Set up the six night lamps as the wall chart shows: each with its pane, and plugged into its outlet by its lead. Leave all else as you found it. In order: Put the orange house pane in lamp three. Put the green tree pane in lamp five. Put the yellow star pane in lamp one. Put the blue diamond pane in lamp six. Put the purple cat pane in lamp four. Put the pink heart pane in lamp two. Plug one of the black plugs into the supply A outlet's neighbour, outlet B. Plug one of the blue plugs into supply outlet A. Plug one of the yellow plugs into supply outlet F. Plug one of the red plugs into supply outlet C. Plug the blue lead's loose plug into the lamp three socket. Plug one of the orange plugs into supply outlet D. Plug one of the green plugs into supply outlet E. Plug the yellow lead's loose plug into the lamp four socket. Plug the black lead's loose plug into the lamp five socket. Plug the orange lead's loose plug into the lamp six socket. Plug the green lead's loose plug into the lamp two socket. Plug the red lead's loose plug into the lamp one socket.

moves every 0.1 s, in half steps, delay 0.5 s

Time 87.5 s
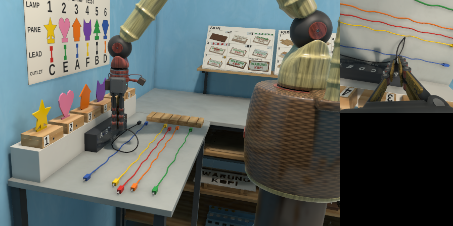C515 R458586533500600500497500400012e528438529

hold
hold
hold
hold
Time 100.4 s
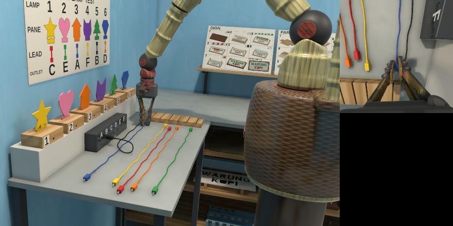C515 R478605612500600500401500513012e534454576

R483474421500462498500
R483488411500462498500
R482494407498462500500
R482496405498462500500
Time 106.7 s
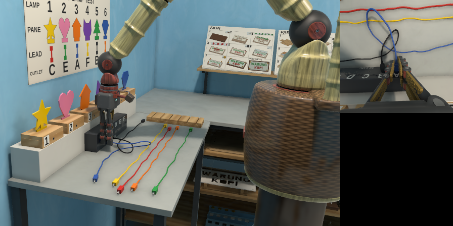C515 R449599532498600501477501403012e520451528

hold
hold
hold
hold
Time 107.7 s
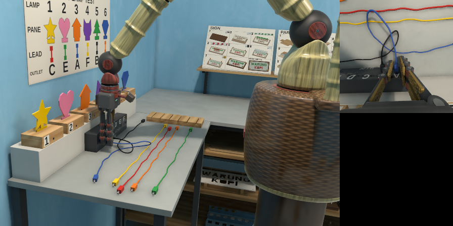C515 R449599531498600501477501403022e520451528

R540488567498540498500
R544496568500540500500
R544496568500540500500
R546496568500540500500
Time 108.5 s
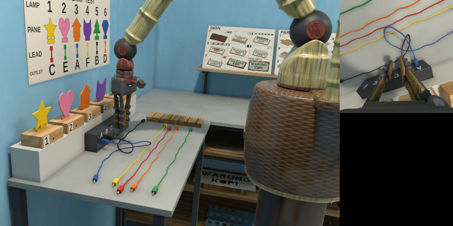C515 R461588548498600501443500418022e529438537

R544498568500538500500
R544496568502540500500
R546496568502540500500
R546496568500538500500
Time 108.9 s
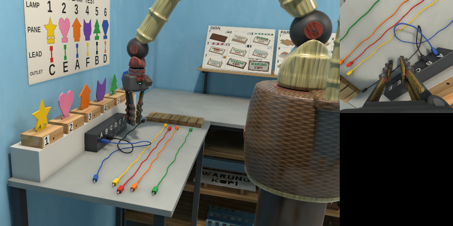C515 R471588562499600501422499438022e534435546

R546498568500538498500
R542500567500540498500
R542502565500540500500
R542508563500540500500
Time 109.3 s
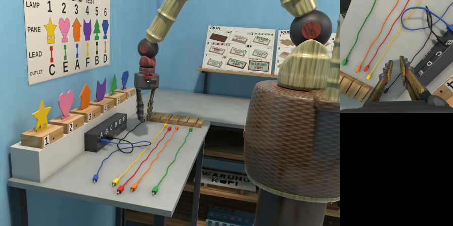C515 R481588578499600501406499466022e539433556

R541512561502538500500
R535516552502532500500
R527518538502526500500
R516512522500516498500
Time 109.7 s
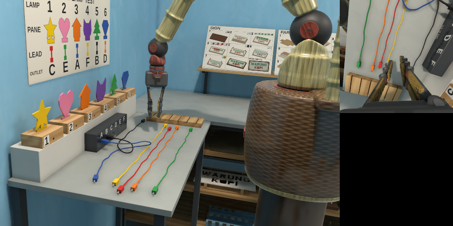C515 R489588591499600500400499491022e543433563

hold
R500494498502500500500
hold
hold
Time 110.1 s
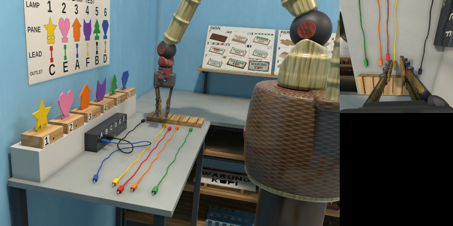C515 R498591604499600500402499518022e546434571

hold
hold
R498498498
R496498497
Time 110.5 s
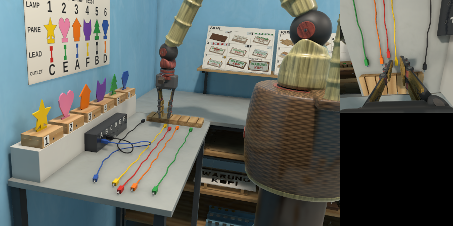C515 R499593607500600500403499525022e547436573

hold
hold
hold
R504504499500492500500
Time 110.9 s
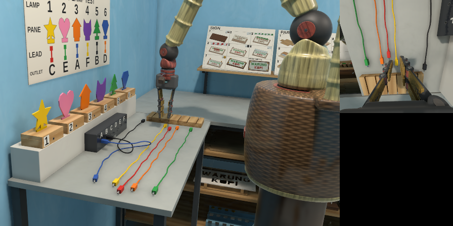C515 R499593606499600501403499525022e547436573

R506514501500484500500
R507526504500476500500
R507534505500476500500
R505540503500484500500
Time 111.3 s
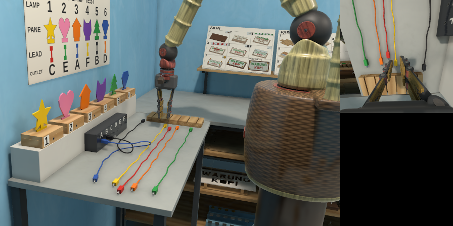C515 R499593606499600501403499525022e546436573

R504540501
R505530497
R502518498
R500506498
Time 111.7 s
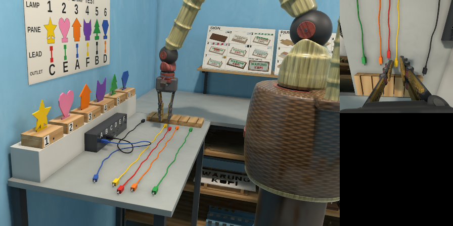C515 R500598607500600501401500512022e546438574

hold
hold
R502502498500500500490
R502502498502500500490
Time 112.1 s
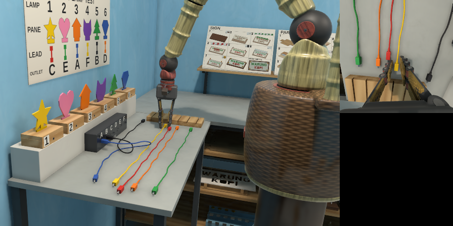C515 R500606607500600500400500507022e543445577

R502502498502500500490
hold
hold
hold
hold
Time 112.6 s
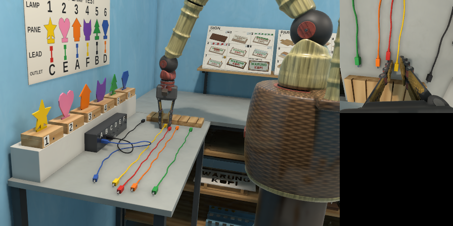C515 R500606607500600500400500507022e543446577

hold
hold
R503502496500500500485
hold
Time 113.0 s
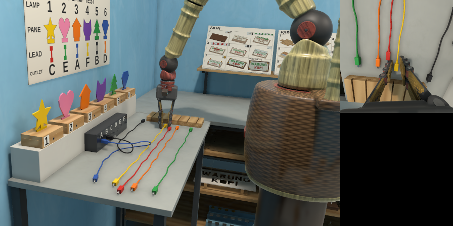C515 R500606607500600501400500507022e543446577

hold
hold
hold
R501474496500492500500
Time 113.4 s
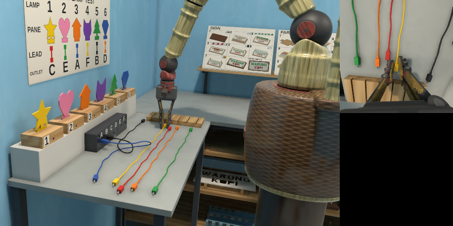C515 R500606608500600501400499507013e543446577

R499448496500484500500
R493432493500474500500
R494436489500466500500
R490440488500462500500
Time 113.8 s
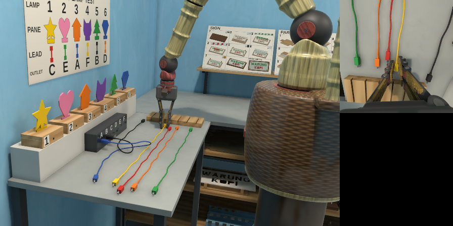C515 R500606608500600501400499507012e543446577

R486444489500460500500
R483452484500460498500
R480460480500462498500
R472468476500462500500
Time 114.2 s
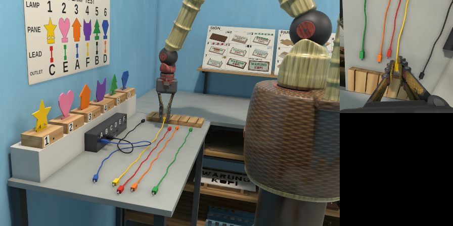C515 R499596607499600501400499493012e545439574

R469474473500462500500
R463484468500460500500
R460492466500460500500
R458498463500462500500
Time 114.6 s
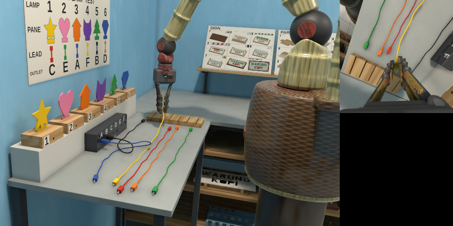C515 R496586604499600501406500465012e547432570

R458502465500462502500
R462510466500462502500
R466518467500462502500
R467524473500462502500
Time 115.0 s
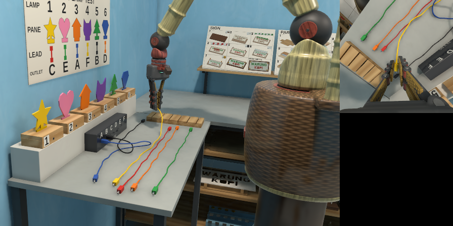C515 R488582598499600501420500440012e546430566

R471532474500460500500
R472540476500460500500
R474544478500464502500
R472544486500472502500
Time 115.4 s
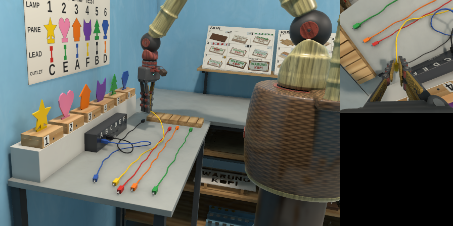C515 R479584591499600501440500420012e541433562

R471538494500482502500
R480522500500492502500
hold
hold
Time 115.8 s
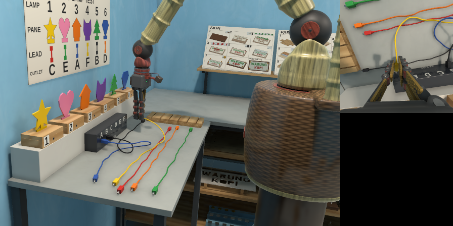C515 R472592586499600501466501406012e534440560

R504494499
hold
hold
R493498503
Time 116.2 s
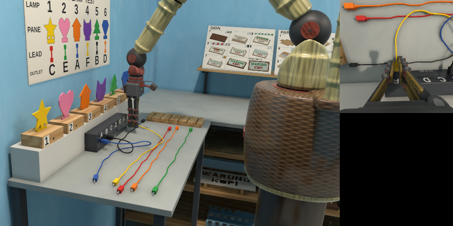C515 R467599585499600500476500403012e529448560

R489498504
R487498506
R489498504
R489496502
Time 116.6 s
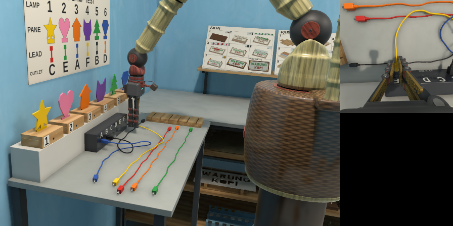C515 R467599585498600501476500403012e529448559

R487496502
R485496503
R483496505502498502500
R480496506
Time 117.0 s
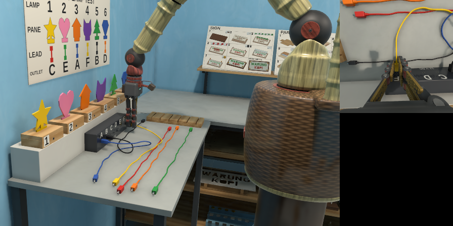C515 R464599586499600500476500403012e528449560

R478496506
R483496505
hold
hold
